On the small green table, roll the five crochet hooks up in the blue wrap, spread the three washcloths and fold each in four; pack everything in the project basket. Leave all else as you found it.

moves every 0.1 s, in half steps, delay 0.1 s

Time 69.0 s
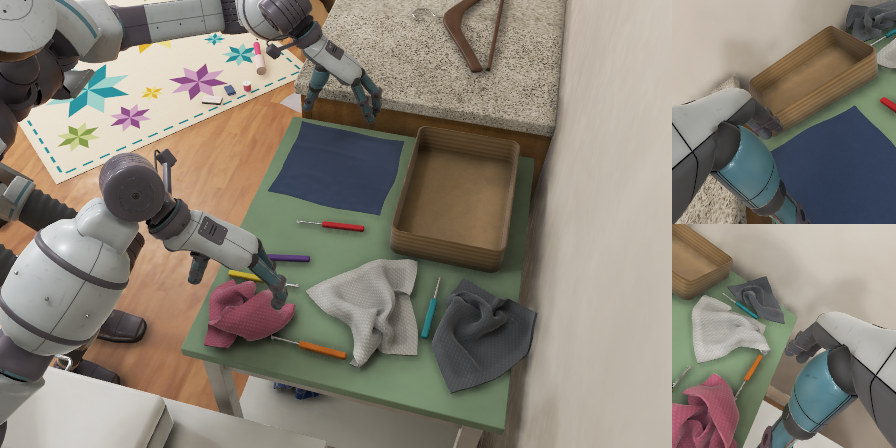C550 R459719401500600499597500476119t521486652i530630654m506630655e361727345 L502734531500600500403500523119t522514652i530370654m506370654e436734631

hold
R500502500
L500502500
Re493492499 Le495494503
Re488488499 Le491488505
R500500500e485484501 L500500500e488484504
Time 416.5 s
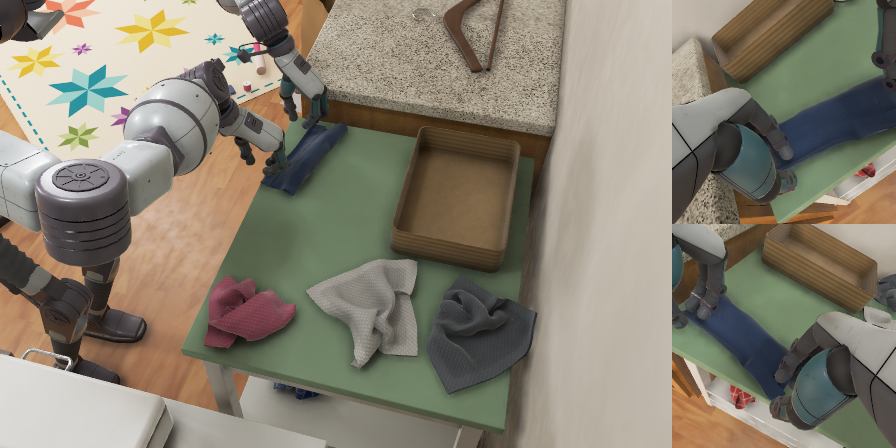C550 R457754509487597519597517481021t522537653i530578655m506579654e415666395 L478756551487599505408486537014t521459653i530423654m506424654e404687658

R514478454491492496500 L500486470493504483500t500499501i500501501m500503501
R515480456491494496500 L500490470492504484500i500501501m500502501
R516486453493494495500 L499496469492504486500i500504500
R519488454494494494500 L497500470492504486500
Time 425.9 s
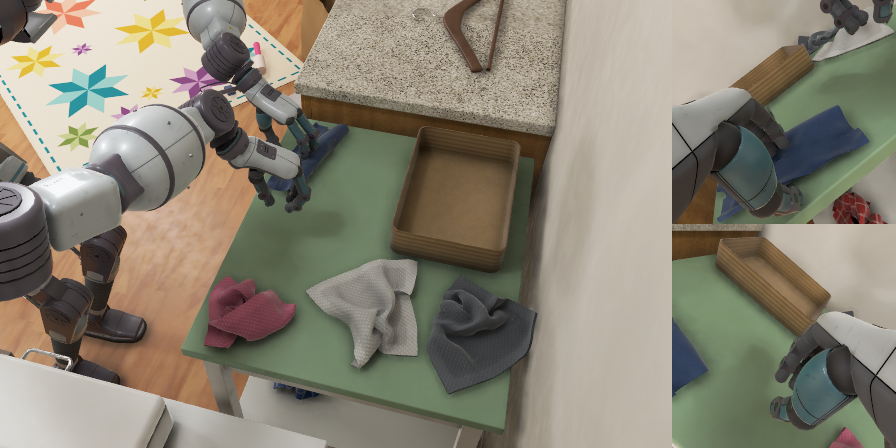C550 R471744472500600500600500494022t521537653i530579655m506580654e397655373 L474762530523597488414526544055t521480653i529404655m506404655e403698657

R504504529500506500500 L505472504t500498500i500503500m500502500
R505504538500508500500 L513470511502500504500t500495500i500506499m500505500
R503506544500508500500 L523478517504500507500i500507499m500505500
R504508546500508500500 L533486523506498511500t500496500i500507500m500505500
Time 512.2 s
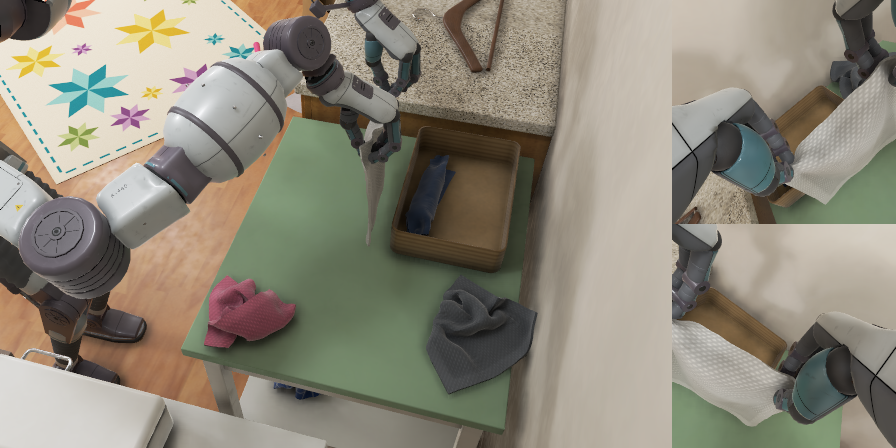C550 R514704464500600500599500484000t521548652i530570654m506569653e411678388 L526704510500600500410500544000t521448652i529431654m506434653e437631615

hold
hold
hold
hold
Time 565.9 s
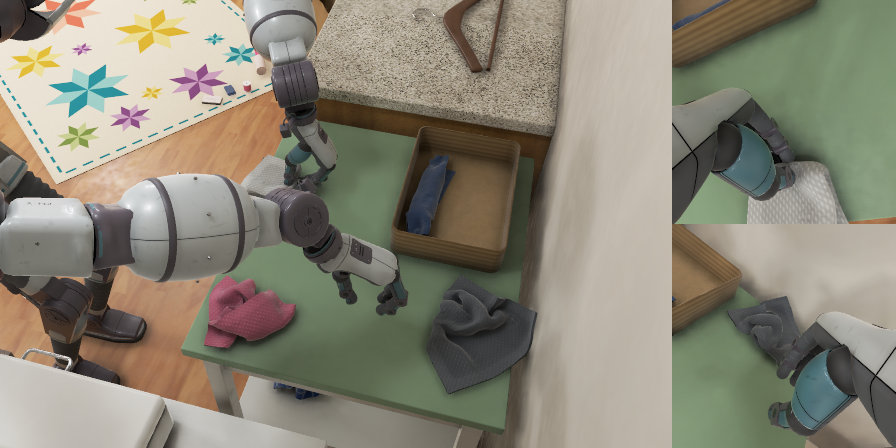C550 R513741409499600500599501485034t521531653i530585654m506585654e389646368 L477762503450587499413450498005t520454653i530430654m506427654e447666608

L507496501t501505500i500496500m500496500
L507492501t500501500i500501500m500500499
L509490500t500503500i500497500m500497500
L509486500499502498500t500501500i500499500m500499500
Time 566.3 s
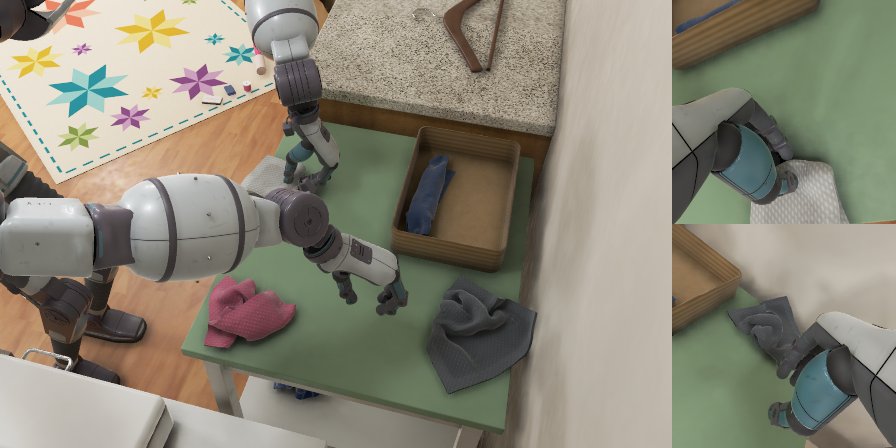C550 R513741409499600500599501485034t521531653i530585654m506585654e389646368 L479761503450587499413450498017t522461653i530423655m506423654e447665608

L507482501499504494500t500504500i500496500m500496500
L507474501500508487500t500501500i500499500m500499500
L504468498500512482500t500503500i500496500m500496500e494476510
L499464498499514478500t500501500i500499500m500499500e491472514
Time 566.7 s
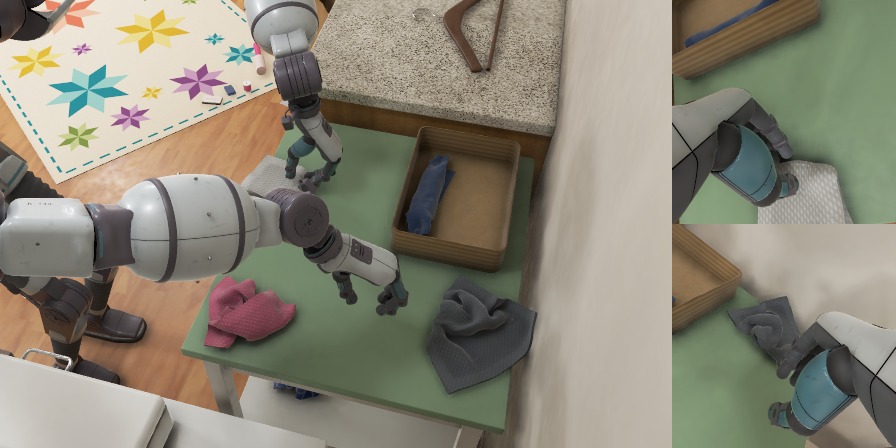C550 R513741409499600500599501485034t521531653i530585654m506585654e389646368 L481757503454589500411454501023t521464653i530420655m506420654e447664609

L496462500498514476500t500504500i500496500m500496500e489472517
L493466499498514479500t500507500i500494500m500494500
L496480500t500508500i500493500m500492500
L498494501i500495500
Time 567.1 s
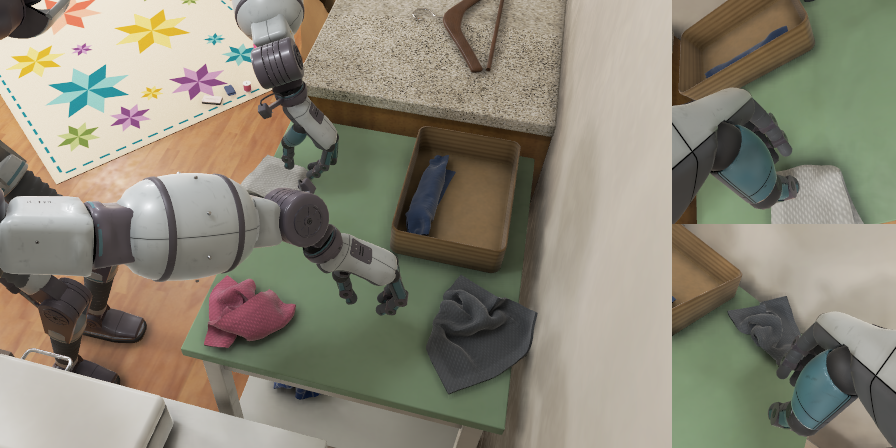C550 R513741409500600500599501485034t521531653i530585654m506585654e389645368 L481749503470595504405469511031t521468653i530416655m506416655e445658613

L500500500500500500500
hold
hold
L496500500499502498500
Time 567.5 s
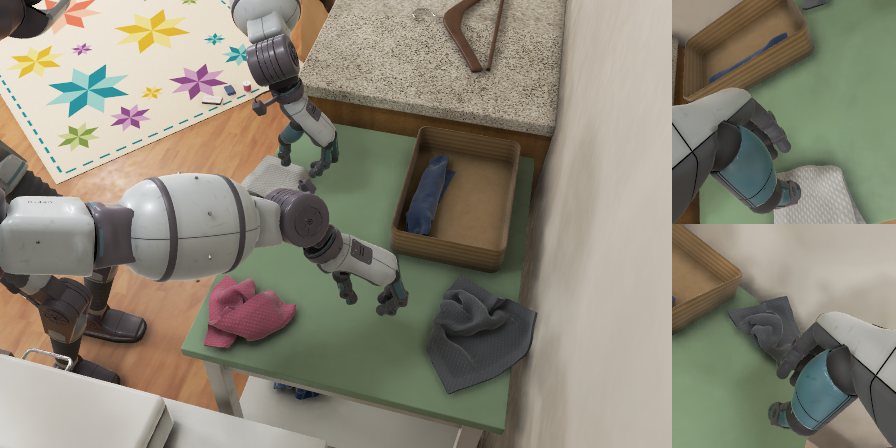C550 R513742409499600500599501485034t521531653i530585654m506585654e389645368 L481749503471596504405471512042t521473653i530411655m506411655e444658613

L488500504499504494500t500501500i500499500m500499500
L480502509498506488500
L470502512495508482500
L460502514494510476500
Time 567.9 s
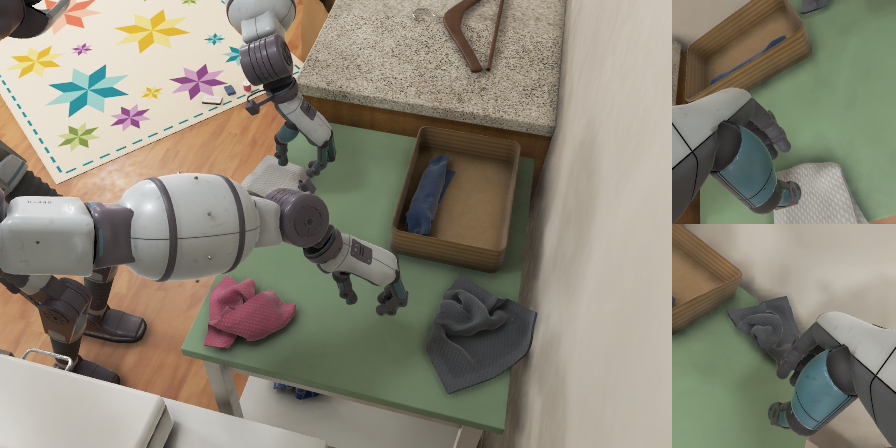C550 R513741409499600500599501485034t521531653i530585654m506585654e389645368 L479749504476597504404476515043t521474653i530410655m506410655e443658615

L454502515493512474500e478508539
L452504516493512474500e477512542
L453504518492512472500e475520538
L455508517494512472500e477528537
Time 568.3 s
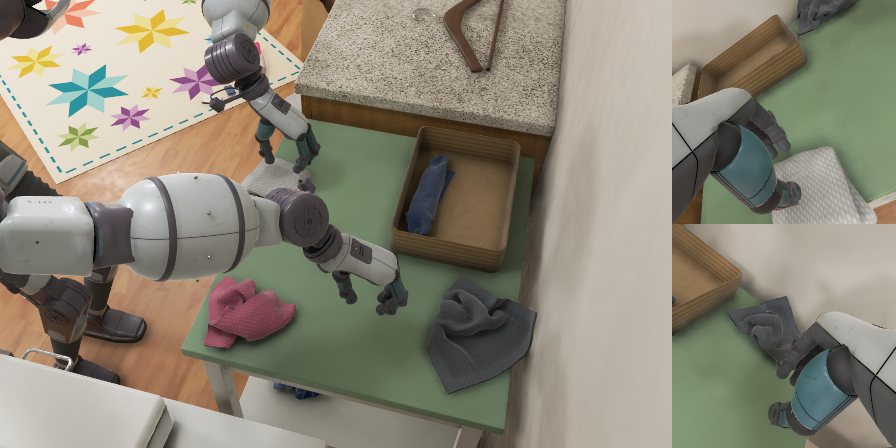C550 R513741409500600500599501485034t521531653i530585654m506585654e389646368 L470749507494600500403494524043t521474653i530410655m506410655e439660624

L458510515495512473500e479526534
L457518516493510474500e478540535
L458522518490510473500e473546535
L460528519489508472500e473552535
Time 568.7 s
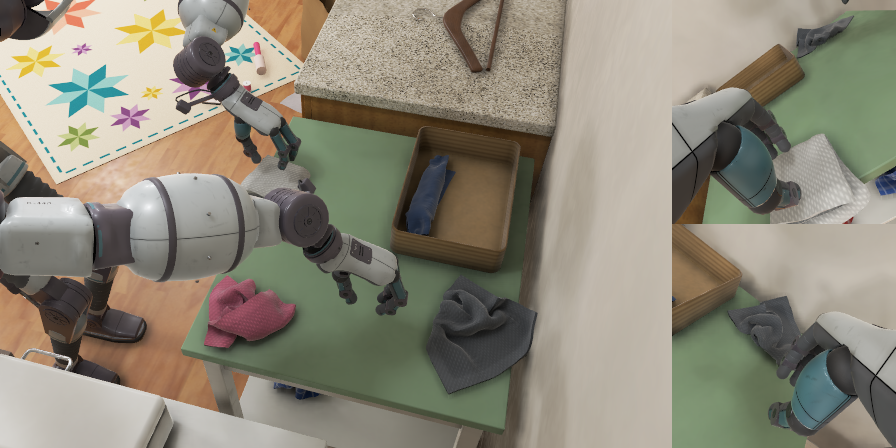C550 R513741409500600500599501485034t521531653i530585654m506585654e389646368 L462751510515599495406516531044t521474653i530410655m506409655e434667632

L464532517488508473500e472554533
L467532515490508476500
L471528513491506480500
L480520509494504485500
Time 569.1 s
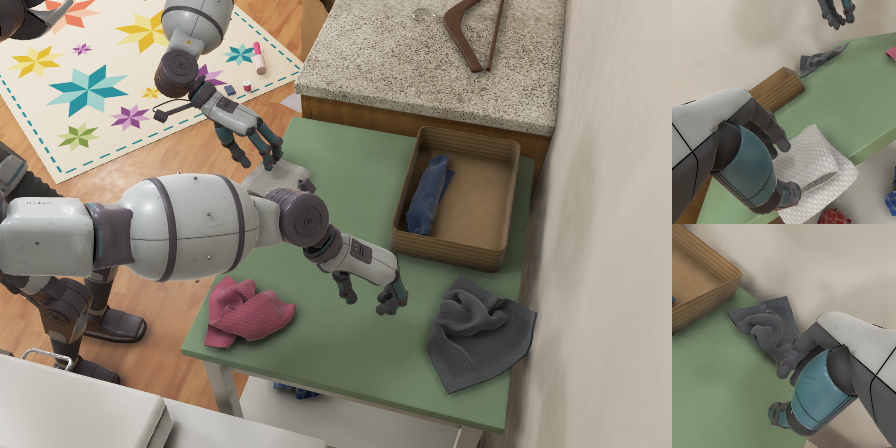C550 R513741409499600500599501485034t521531653i530585654m506585654e389646368 L455756513533593486414536535044t521474653i530410655m506409655e428677639

L488514507497502490500
L495508503
hold
hold
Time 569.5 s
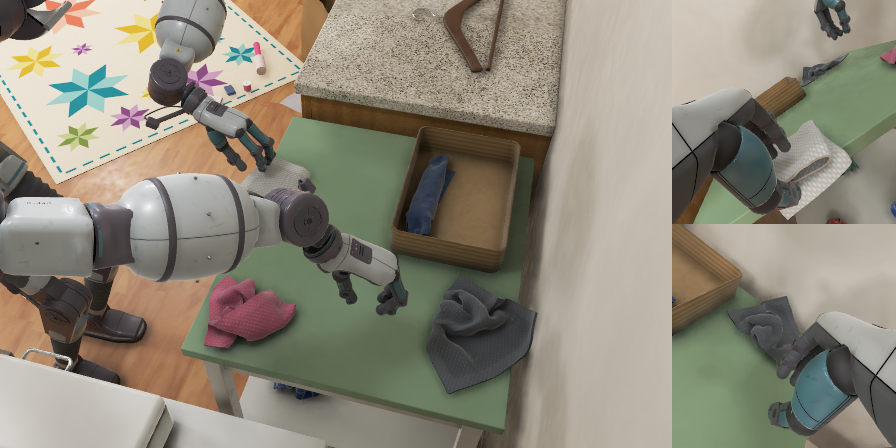C550 R513741409500600500599501485034t521531653i530585654m506585654e389646368 L452759514540590483417544535044t521474653i530410655m506409655e426682641

hold
L504502498500502500500t500502500i500498500m500498500
L504506495t500501500i500499500m500499500
L503508494t500504500i500496500m500496500
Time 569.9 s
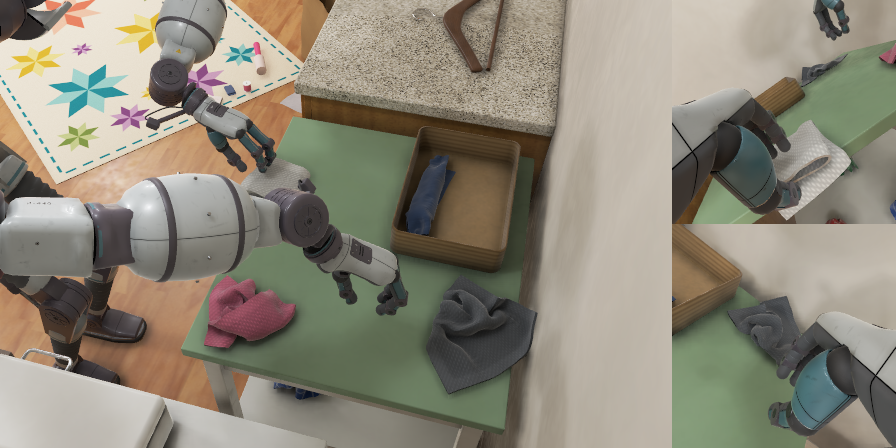C550 R513741409499600500599501485034t521531653i530585654m506585654e389646368 L452759514540590483418544536045t521475653i530409655m506409655e426682641

L502510492t500501500i500499500m500500499
L503512494t500504500i500496500m500497500
L504514495t500501500i500499500m500499500e507504492
L504514495t500504500i500496500m500496501e507504492
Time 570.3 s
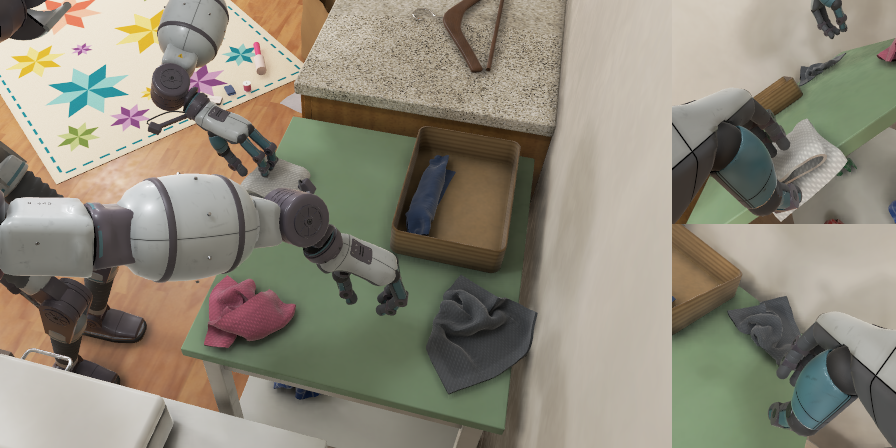C550 R513741409499600500599501485034t521531653i530585654m506585654e389646368 L453762512540590482418544536051t521477653i530406655m506406654e427684639

L506512494t500501500i500500499m500499500e507504492
L509510495t501504500i500497500m500496500e505504493
L513508495t501501500i500499500m500499500e505502493
L515508494t500504500i500496500m500496500e505502493
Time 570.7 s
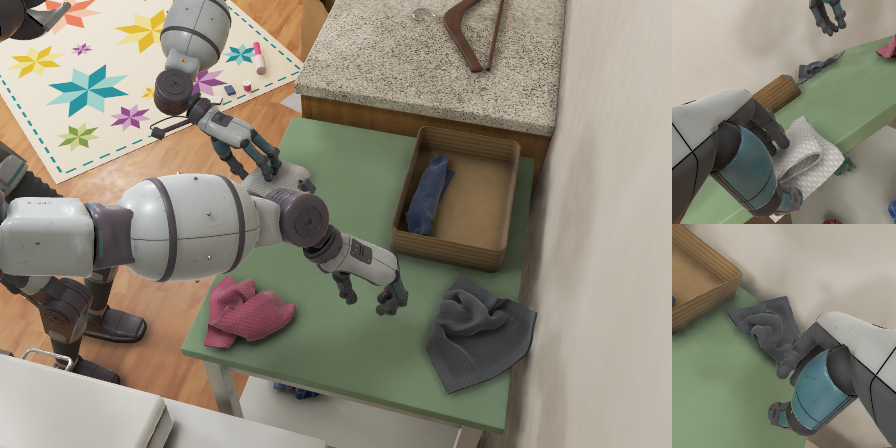C550 R513741409499600500599501485034t521531653i530585654m506585654e389646368 L455764511540590482418544536057t521480653i530404655m506403655e428685637

L515506494t500506500i500494500m500495500e507498492
L514502492
L516500492
L517500493
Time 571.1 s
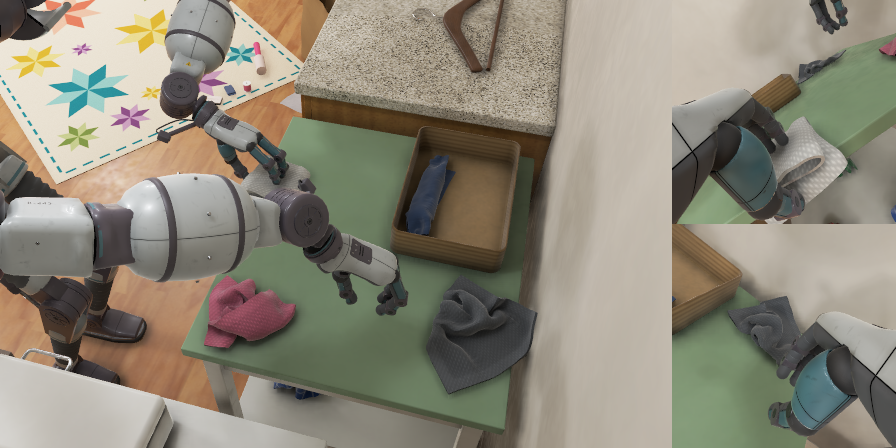C550 R513741409499600500599501485034t521531653i530585654m506585654e389646368 L458765510540590482418544536067t521486653i530398655m506398655e430684636

L513498495
L508494498
L504492498t500498500i500502500m500502500
L500488500t500496500m500501500
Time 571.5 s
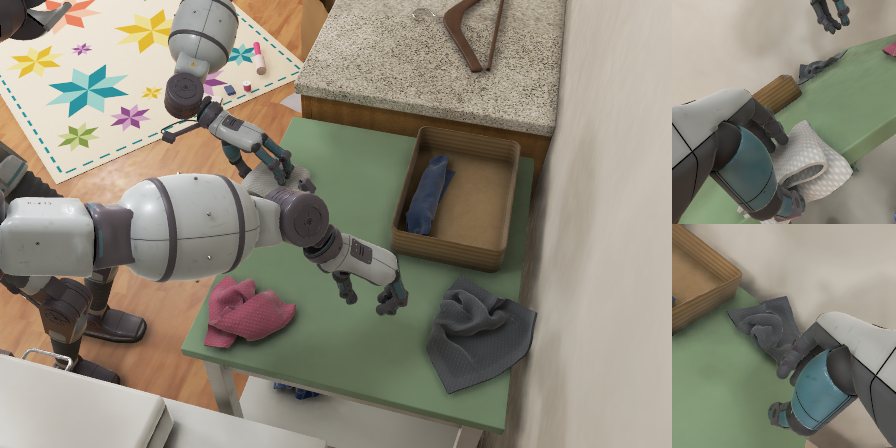C550 R513741409499600500599501485034t521531653i530585654m506585654e389646368 L460764509540590483418544536068t521486653i530398655m506398655e430684635

L498486501t500491500i500505500m500503500
L498486501t500497500i500502500m500503500
L500488500t500497500i500502500m500502500e502488499
L504488498t501490499i500508499m500505499
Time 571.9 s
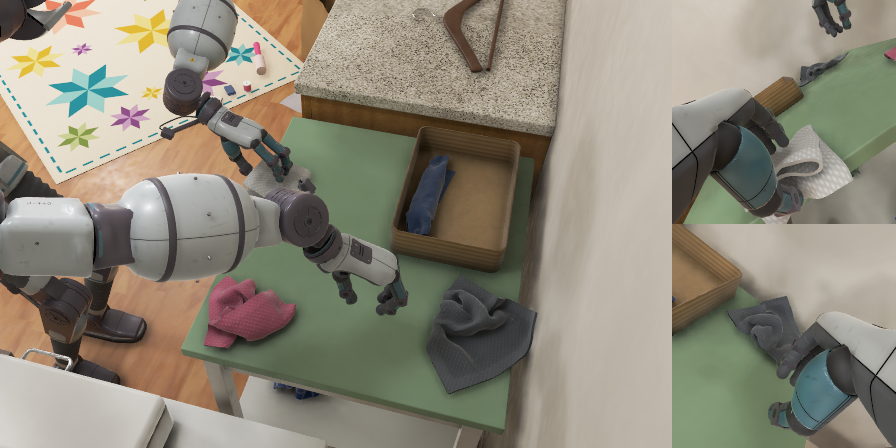C550 R513741409499600500599501485034t521531653i530585654m506585654e389646368 L460762509540590482418544536059t521481653i530401655m506401655e430683636

L507490496t500498500i500503500m500503500
L509494495t500498500i500504500m500505500
L510496497t500497500i500503500m500502500
L506496499t499500500i500501500m500501500
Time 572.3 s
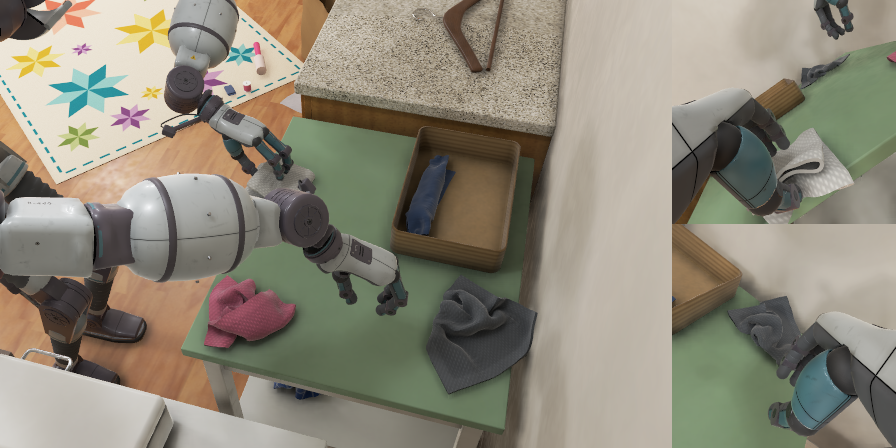C550 R513741409499600500599501485034t521531653i530585654m506585654e389646368 L462760508540590482418544536050t522477653i530406655m506406654e431681635

L502498499t500498500i500502500m500501500
Lt500502500i500499500
Lt500499500i500501500
hold
L503500501t500494500i500504500m500501500
Lt500499500i500501500
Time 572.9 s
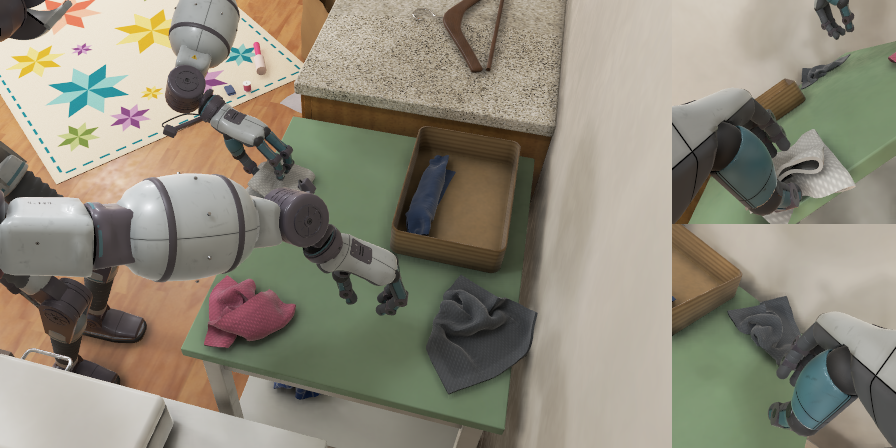C550 R513741409499600500599501485034t521531653i530585654m506585654e389646368 L462760508540590482418544536047t521475653i530408654m506407654e431681635

Lt500498500i500501500m500501500
Lt500502500i500499500m500502500
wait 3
L499498498
L497494499
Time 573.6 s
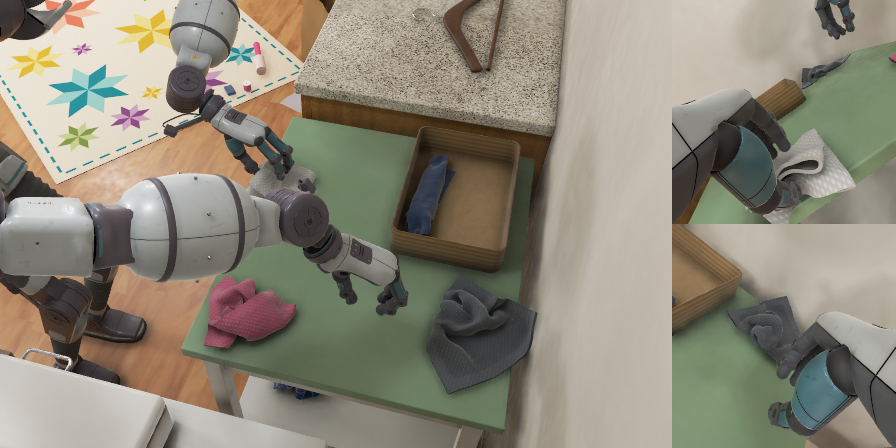C550 R513741409499600500599501485034t521531653i530585654m506585654e389646368 L462760508540590482418544536044t521474653i530410655m506410654e431681635

L497490499
L498488501
L500486500
L500486500
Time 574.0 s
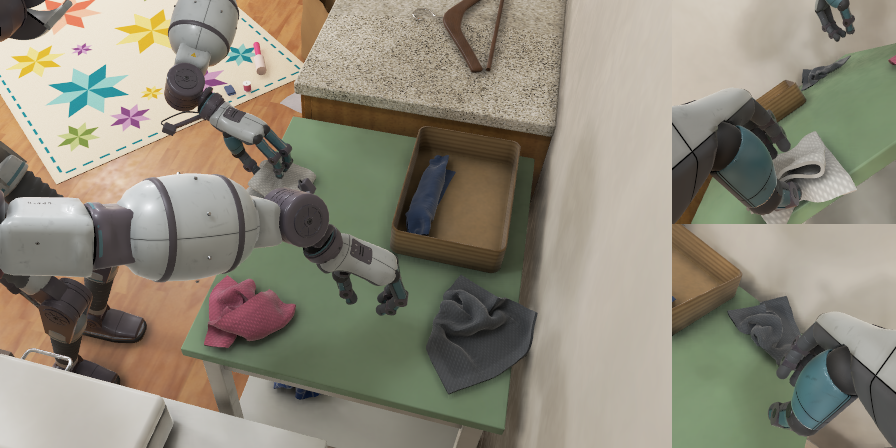C550 R513741409499600500599501485034t521531653i530585654m506585654e389646368 L462758508540590482418544536044t521474653i530410655m506410654e430680635

L502488499
L504490498
L506494499e503490494
L506496499
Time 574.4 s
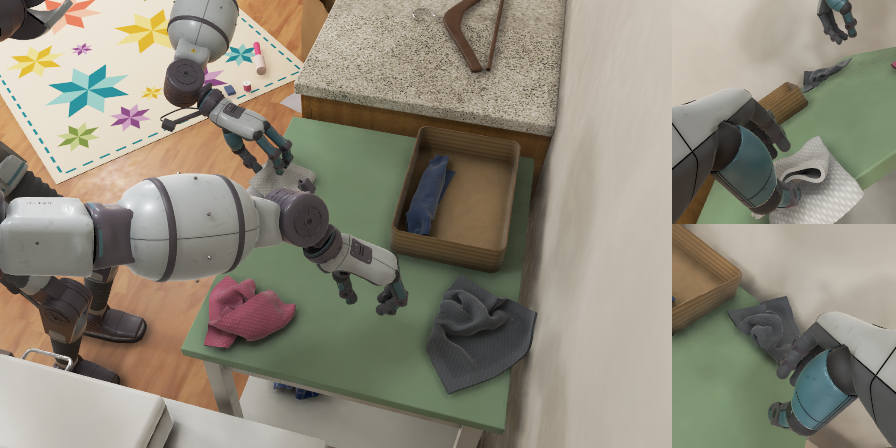C550 R513741409499600500599501485034t521531653i530585654m506585654e389646368 L462755508540590482418544536044t521474653i530410655m506410654e430679636

hold
hold
hold
L498502501500498500500t500498500i500501500m500501500
L496504502t500496500i500505500m500504500
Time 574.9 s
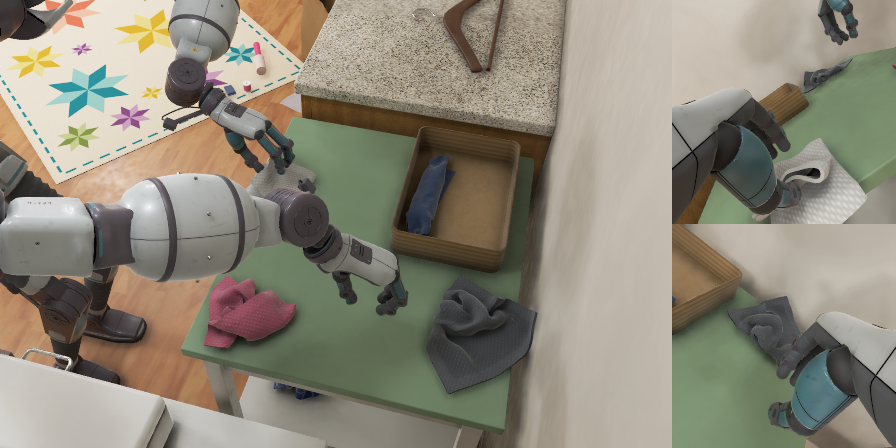C550 R513741409499600500599501485034t521531653i530585654m506585654e389646368 L463755508540590482418544536044t521474653i530410655m506410654e431678635

L495506503t500495500m500505500
L495506503t500495500i500505500m500505500
L495504503t500496500i500505500m500505500
L495504503t500496500i500505500m500505500
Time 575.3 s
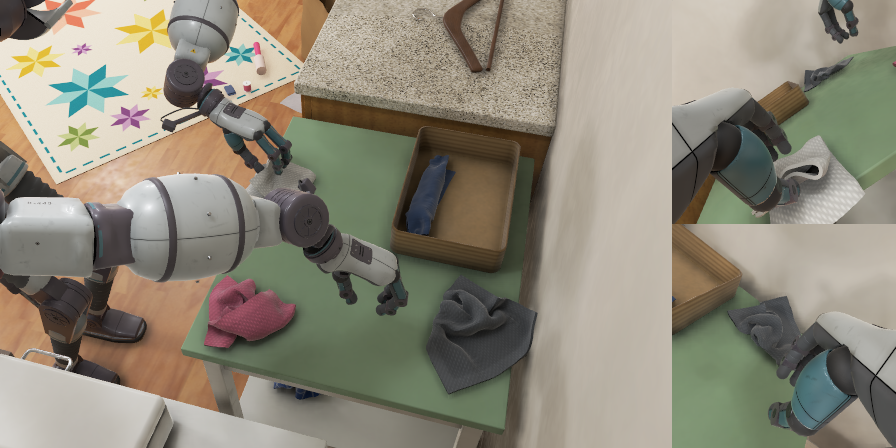C550 R513741409499600500599501485034t521531653i530585654m506585654e389646368 L462756508540590483417544535034t522469653i530415655m506414654e430679635

L495504503t500496500i500505500m500505500
L495504503t500496500i500505500m500505500
L495504503t500496500i500504500m500504500
L496504502t500495500i500505500m500505500
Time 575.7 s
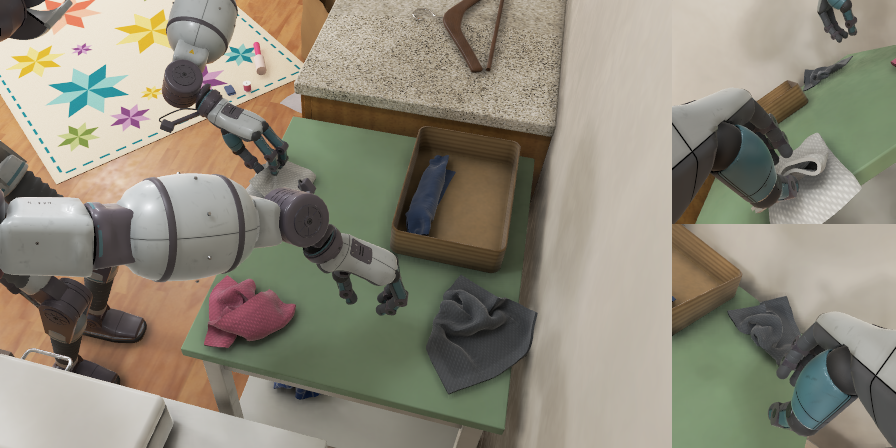C550 R513741409499600500599501485034t521531653i530585654m506585654e389646368 L461756509540590483417544535024t522465653i530421655m506421654e430679636

L496504502t500495500i500504500m500504500
L496504502t499495500i500505500m500505500
L496502500t499495500
L496502500t500496499i500503499m500501500
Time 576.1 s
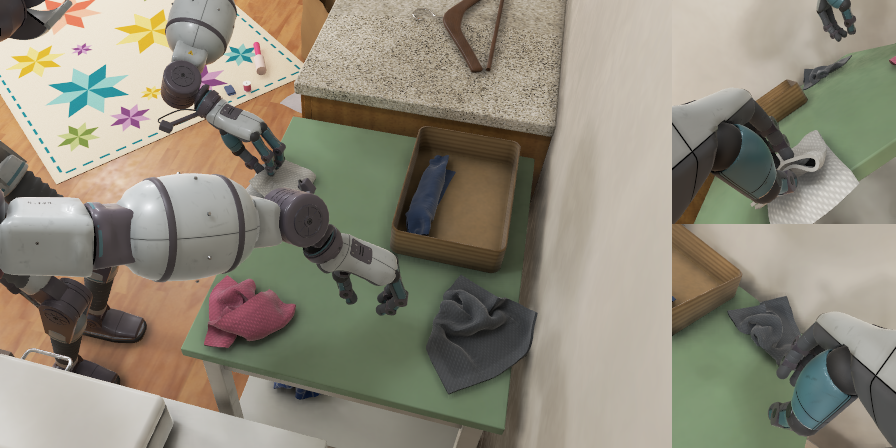C550 R513741409499600500599501485034t521531653i530585654m506585654e389646368 L460757509540590483417544535012t522459653i530426655m506426654e430680636

Lt501489497i500507498m500504499
Lt502484495i500511497m500506498
Lt501485495i499510497
Lt502484494i499510496m500505497
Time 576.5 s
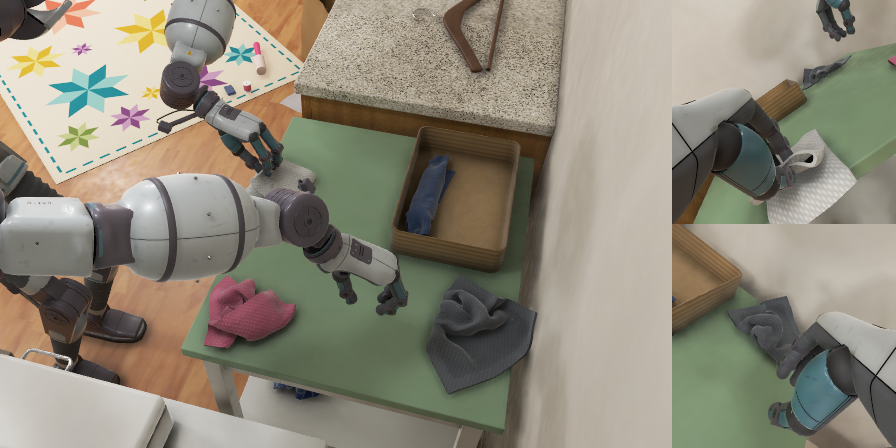C550 R513741409499600500599501485034t521531653i530585654m506585654e389646368 L460758509540590483417544535004t522454653i530430654m506429654e430680636

Lt502483494i499510496m500506498
hold
hold
hold
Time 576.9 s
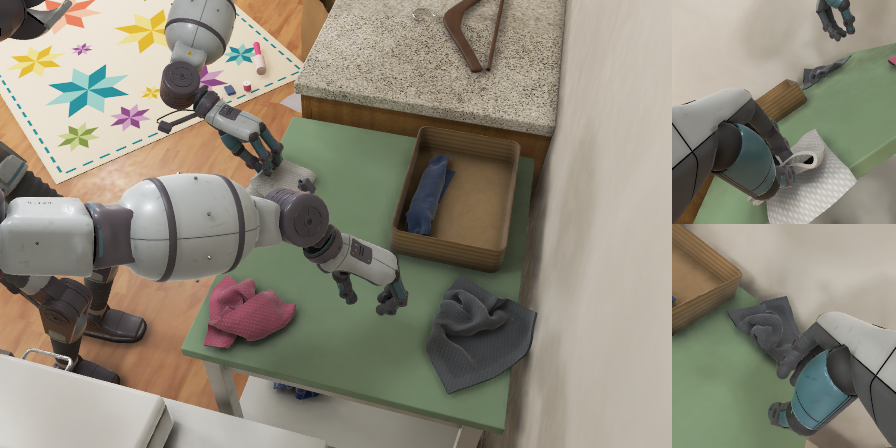C550 R513741409499600500599501485034t521531653i530585654m506585654e389646368 L460758509540590483417544535002t521453652i529432654m505430654e430680636

Li500511496
hold
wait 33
L502496499500498500500
L505494497501496502500
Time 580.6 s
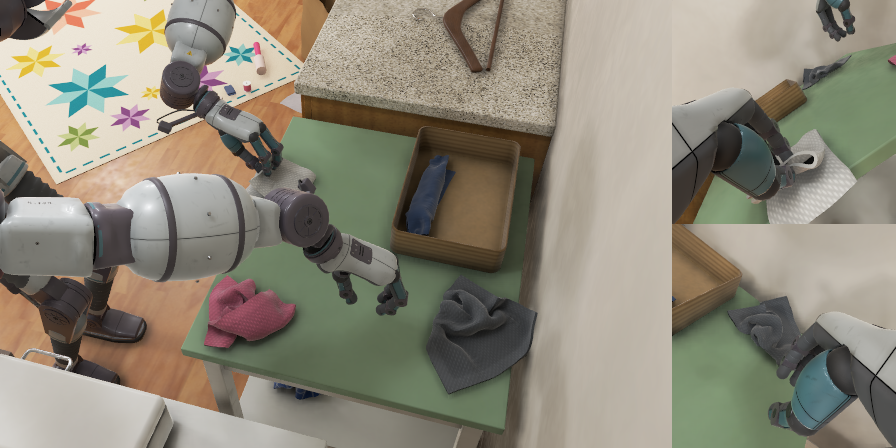C550 R513741409499600500599501485034t521531653i530585654m506585654e389646368 L460758509540590483417544535002t522453652i530432654m505430654e430680636

L511488494502492504500
L514484492502490504500e518488479
L517478489502488504500e523482472
L518476488503486505500
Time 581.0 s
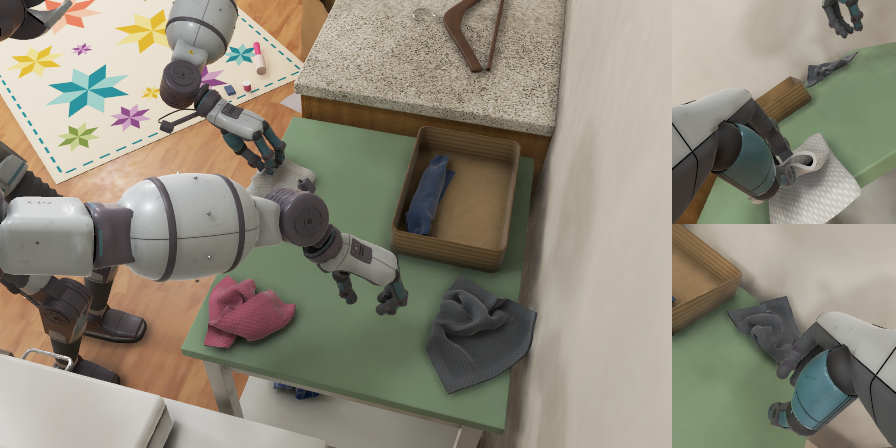C550 R513741409499600500599501485034t521531653i530585654m506585654e389646368 L461755509539591485415542532002t522453652i530432654m505430654e432679634

L514478488501484506500
L509484491503484505500
L500494491502484499500
L490504494500484496500
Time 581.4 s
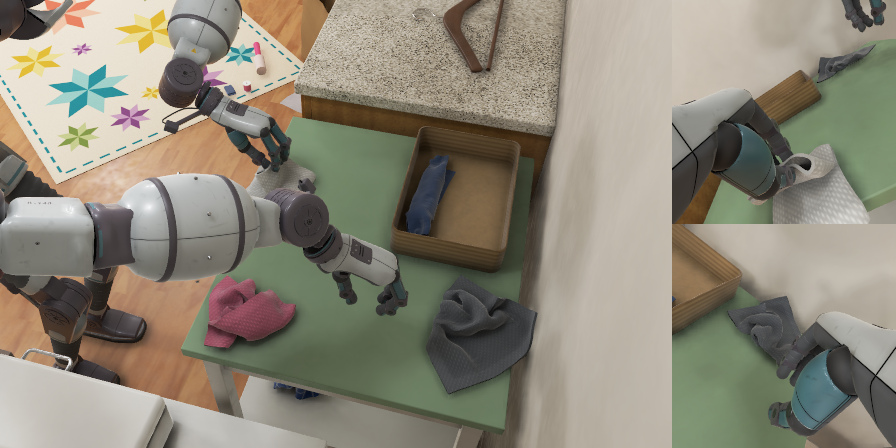C550 R513741409499600500599501485034t521531653i530585654m506585654e389646368 L464751507537592490410538522002t522453652i530432654m505430654e437677627

L480512497500486491500e521526459
L476518497500486491500e522528461
L476522497499490494500e516530466
L477526499501494497500e510528476
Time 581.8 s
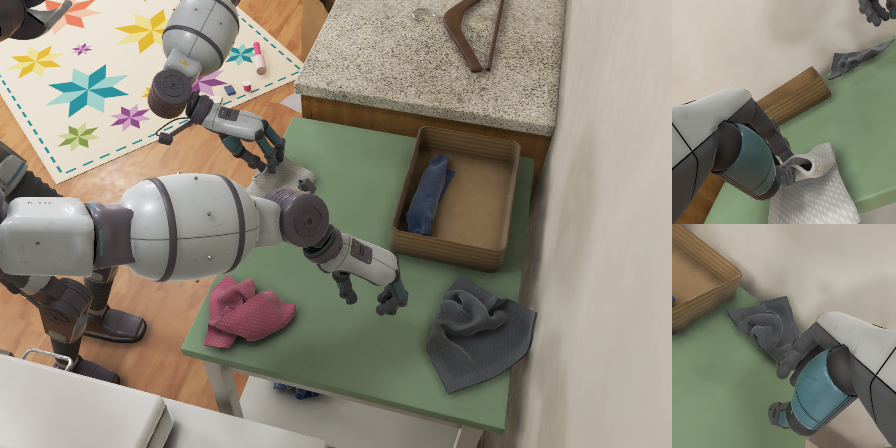C550 R513741409499600500599501485034t521531653i530585654m506585654e389646368 L461753506542591494410542512002t521453652i530432654m505430654e441682620

L480528501e505524484
L482528500e502522487
L485528501e500522491
L488524502e500516491
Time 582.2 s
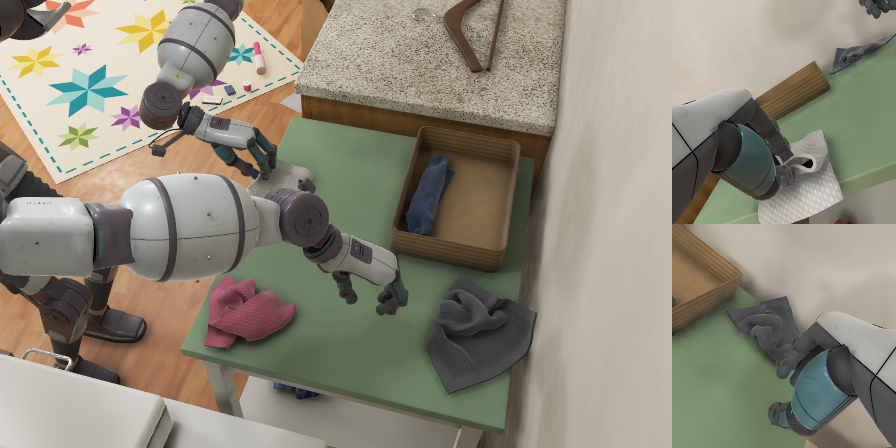C550 R513741409500600500599501485034t521531653i530585654m506585654e389646368 L457758506543590495411544510002t521453652i530432654m505430655e442687616

L492516502
L496510500
L497504499
hold
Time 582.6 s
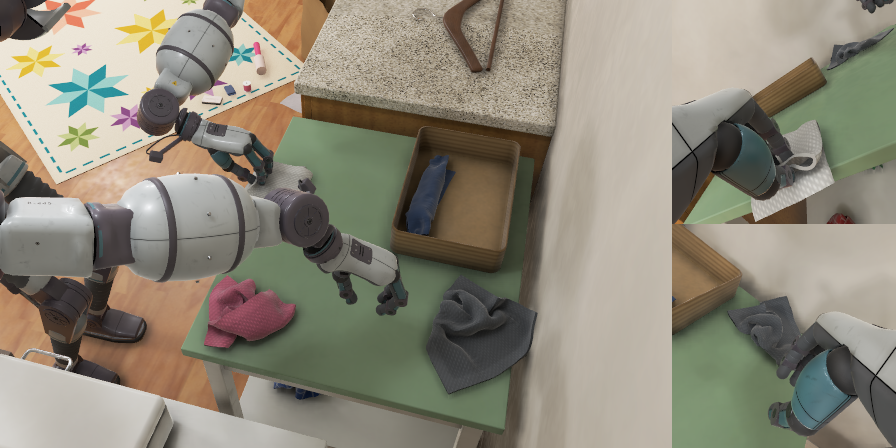C550 R513741409499600500599501485034t521531653i530585654m506585654e389646368 L455762506543590495411544510002t521453652i530432654m505430655e442689615

L500500500
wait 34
L500498500499498498500
L500498500499496498500
L500494500500494500500
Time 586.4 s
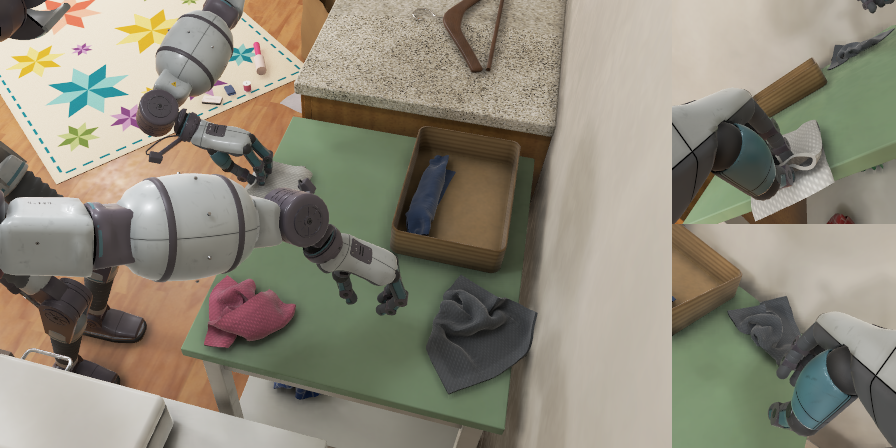C550 R513741409499600500599501485034t521531653i530585654m506585654e389646368 L455762506544590495411544509002t521453652i530432654m505430655e442690615

L499492498500492500500
L498490496499490498500
L498492496501488497500
L499494498501488497500
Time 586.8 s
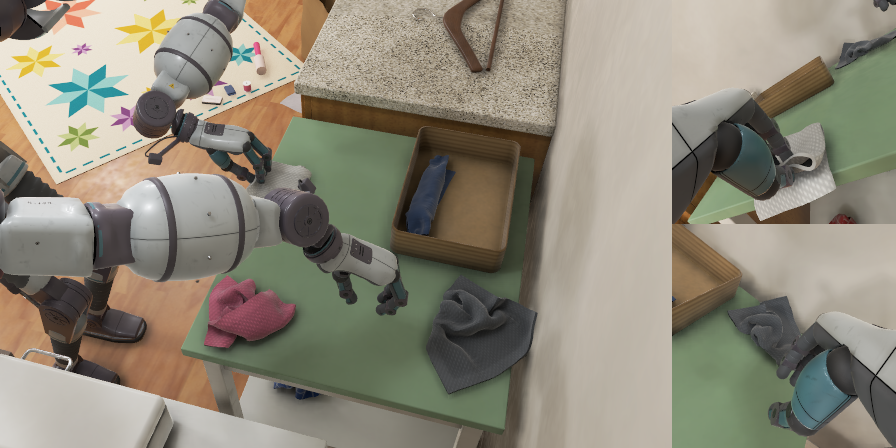C550 R513741409499600500599501485034t521531653i530585654m506585654e389646368 L455760506545589498411545503002t521453652i530432654m505430655e443691612

L496498497501488497500
L493506499501490497500e508514473
L491514500501492497500
L491516500
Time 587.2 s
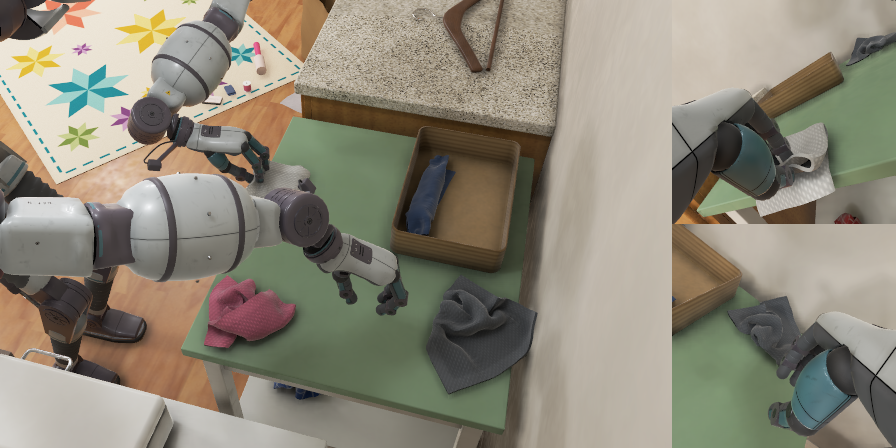C550 R513741409499600500599501485034t521531653i530585654m506585654e389646368 L454761506546589501411546497002t521453652i530432654m505430655e445694607

L491516500499496498500
L496510500
L496508500502498499500
hold
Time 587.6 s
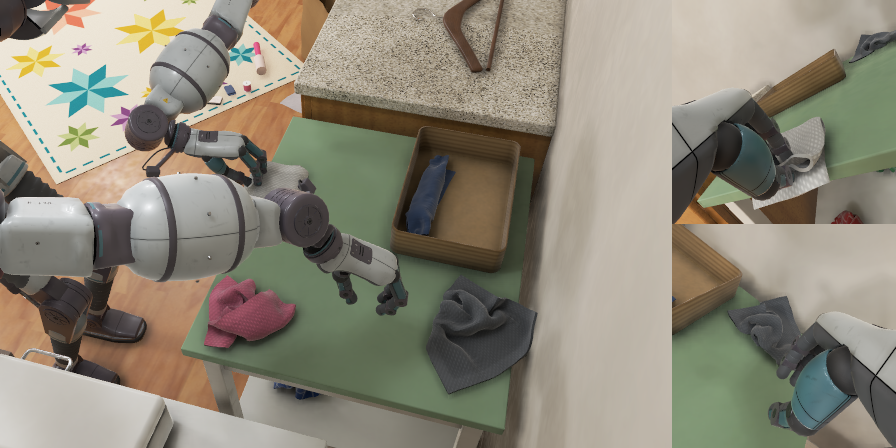C550 R513741409499600500599501485034t521531653i530585654m506585654e389646368 L453763506547588502412547494002t521453652i530432654m505430655e445698605

hold
hold
L503498501
L506496499t502486496i500509497m501505498
L506496499t501496499i500501499m501500499
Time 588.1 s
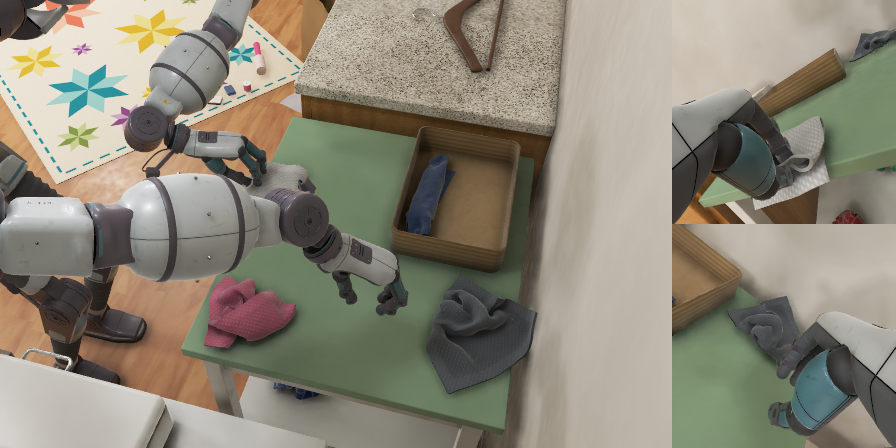C550 R513741409499600500599501485034t521531653i530585654m506585654e389646368 L452763506547588503412547494002t521453652i530432654m505430655e445698604

L504498500t500502500i500497500m500498499
L503498501t500507501i500493501m500495500
Lt500505501i500496500m500498500
L498498501499502498500t500507501i500495500m500496500
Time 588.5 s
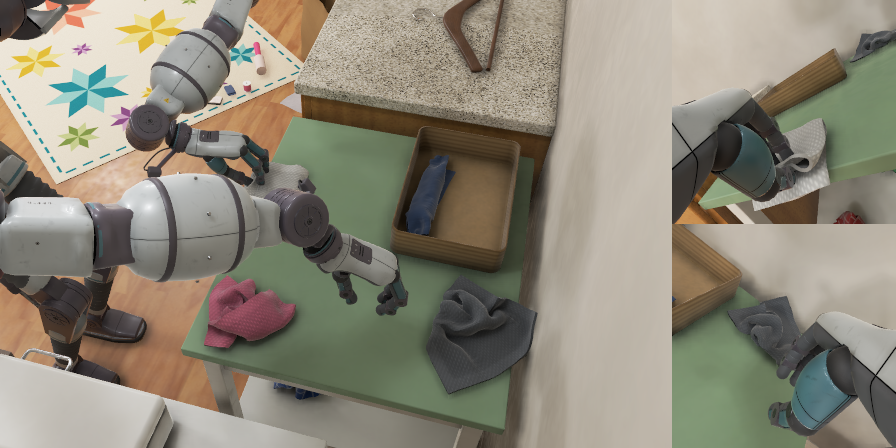C550 R513741409499600500599501485034t521531653i530585654m506585654e389646368 L453763506547588503412547494010t521457653i530426655m506426654e445698605

L496498500499504498500t500502500i500499500m500499500
L494498501499504498500t500504500i500496500m500496500e503492501
L494498501499504498500t500501500i500499500m500499500
L494498501501504497500t500504500i500496500m500496500
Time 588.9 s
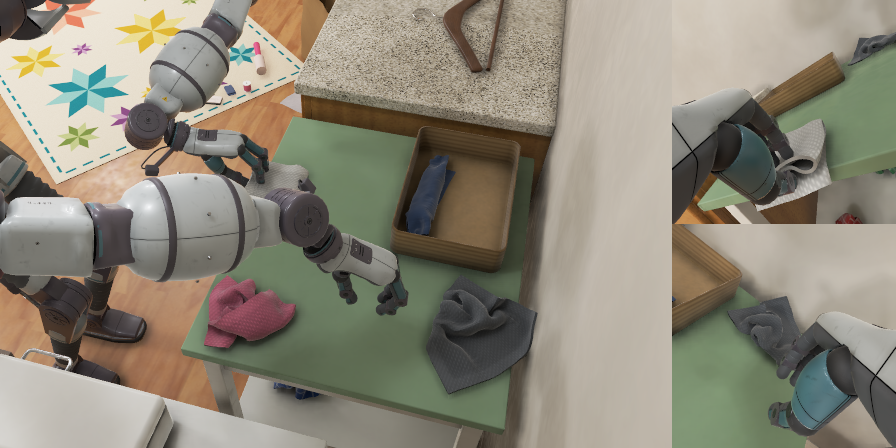C550 R513741409499600500599501485034t521531653i530585654m506585654e389646368 L452762506548588501413548496018t521461653i530423654m506423654e445697605

L494498501502504499500t501501500i500499500m500498500
L494502501500506500500t501504500i500496500m500495500
L495502503499506498500t500501500i500499500m500499500
L493502504499506498500t500504500i500496500m500496500
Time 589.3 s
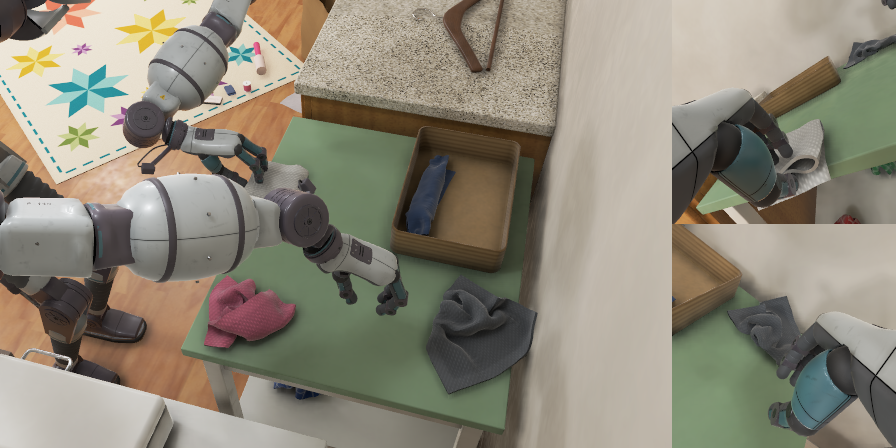C550 R513741409499600500599501485034t521531653i530585654m506585654e389646368 L451762506549587500413549500025t522464653i530420654m506419654e445696606

L493502504501506497500t500501500i500499500m500499500
L496504505501506497500t500505500i500495500m500496500
L496506505498506496500t500501500i500499500m500499500
L497508506498506496500t500504500i500496500m500496500
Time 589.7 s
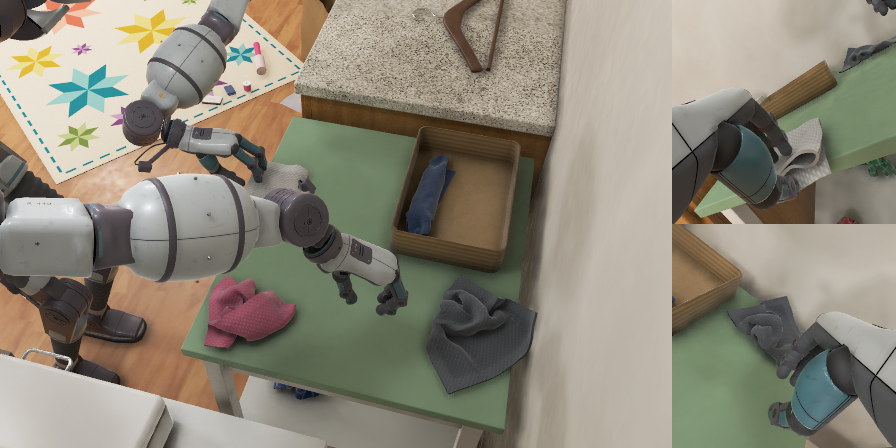C550 R513741409499600500599501485034t521531653i530585654m506585654e389646368 L450763507551586498414551503029t521467653i530417654m506417654e444696608

L499508507501506497500t500501500i500499500m500499500
L503508505501506497500t500505500i500496500m500496500
L506508503498506496500t500501500i500499500m500499500e488506520
L506510503498506496500t500504500i500496500m500496500e482516526
